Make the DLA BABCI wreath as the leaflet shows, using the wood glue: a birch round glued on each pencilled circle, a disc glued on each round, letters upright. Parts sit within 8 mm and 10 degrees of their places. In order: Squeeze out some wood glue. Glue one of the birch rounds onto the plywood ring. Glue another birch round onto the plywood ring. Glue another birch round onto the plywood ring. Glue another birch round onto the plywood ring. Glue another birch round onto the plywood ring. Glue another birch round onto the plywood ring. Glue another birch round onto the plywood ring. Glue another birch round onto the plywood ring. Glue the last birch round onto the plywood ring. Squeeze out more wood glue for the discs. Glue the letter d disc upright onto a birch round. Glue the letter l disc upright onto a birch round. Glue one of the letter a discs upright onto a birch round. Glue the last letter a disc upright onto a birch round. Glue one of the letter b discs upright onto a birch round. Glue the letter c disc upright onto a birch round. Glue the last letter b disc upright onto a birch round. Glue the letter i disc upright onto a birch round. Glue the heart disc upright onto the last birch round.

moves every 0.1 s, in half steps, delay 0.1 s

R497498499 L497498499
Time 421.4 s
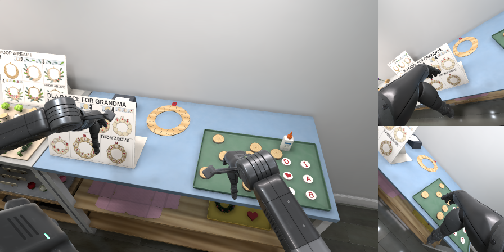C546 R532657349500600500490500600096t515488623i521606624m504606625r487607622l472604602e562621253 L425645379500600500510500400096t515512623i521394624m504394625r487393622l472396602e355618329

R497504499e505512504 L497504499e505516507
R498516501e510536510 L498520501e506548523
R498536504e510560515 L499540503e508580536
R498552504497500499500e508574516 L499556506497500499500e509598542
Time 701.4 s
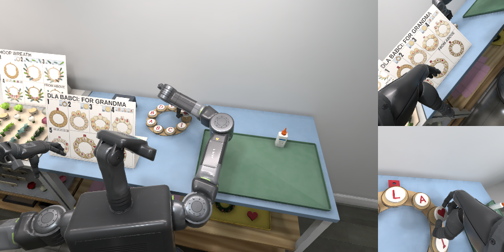C546 R492711479500600500582500557022t517521607i517571607m506545562r490542556l478542551e531667412 L366684379503600503450504413096t515512623i521394624m504394625r487393622l472396602e315681305

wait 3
R506498498
hold
R505496497
hold
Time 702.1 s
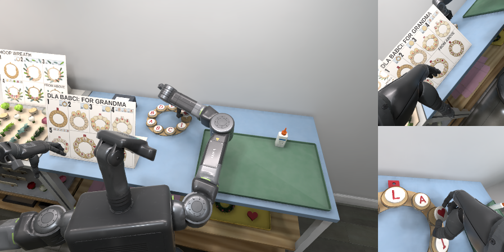C546 R493712479500600500582500557022t517521607i517571607m506545562r490542556l478542551e531667411 L366684379503600503450504413096t515512623i521394624m504394625r487393622l472396602e315681305

hold
hold
R502506499500498500500
R503514498
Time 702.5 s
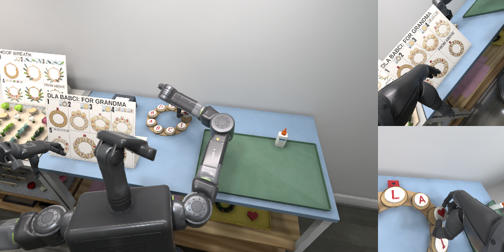C546 R493711479500600500582500557022t517521607i517571607m506545562r490542556l478542551e531667411 L366684379503600503450504413096t515512623i521394624m504394625r487393622l472396602e315681305

R503522498
R503524498
R502522499
R502516499t500505498i501495499
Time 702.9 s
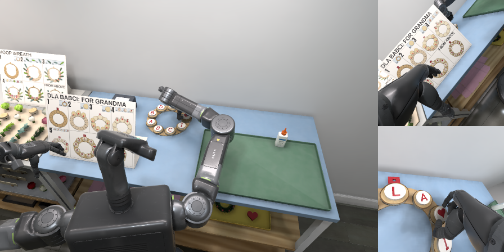C546 R493716479500600500581500558022t517521607i517571607m506545562r490542556l478542551e532669412 L366684379503600503450504413096t515512623i521394624m504394625r487393622l472396602e315681305

Rt500502500i500498500
R502502496t500499500i500501500
Rt500498500
Rt500497500i500502500
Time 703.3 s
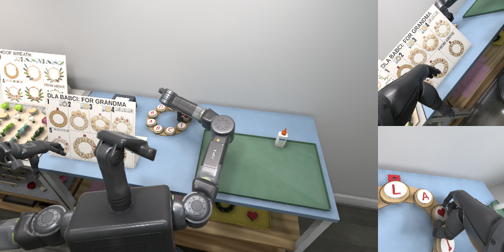C546 R493718479500600500581500558024t517521607i517573608m506545562r490542556l478542551e532670412 L366684379503600503450504413096t515512623i521394624m504394625r487393622l472396602e315681305

Rt498497500
R502498499t499496500i499504499
Rt500498500m500499504r500498502l500499501
Ri499502500m500499506r500498506l501498505
